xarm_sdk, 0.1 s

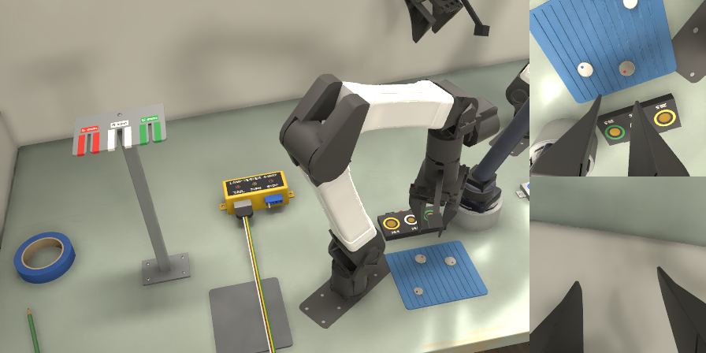R 303 -239 1026, 52 15 -84, -4 99 15, 75. L -2 153 918, 0 -1 -100, 92 39 0, 32. Camera -410 841 1764, 58 -46 -67, -68 -73 -9
right.set_servo_cartesian([302.6, -238.9, 1025.7, 169.6, 31.2, 177.1])
right.set_gripper_position(850)
left.set_servo_cartesian([-1.9, 153.1, 917.8, -179.7, 0.8, 113.1])
left.set_gripper_position(364)

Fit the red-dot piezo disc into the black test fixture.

left.set_servo_cartesian([-19.6, 154.4, 912.5, -179.5, 0.3, 111.2])
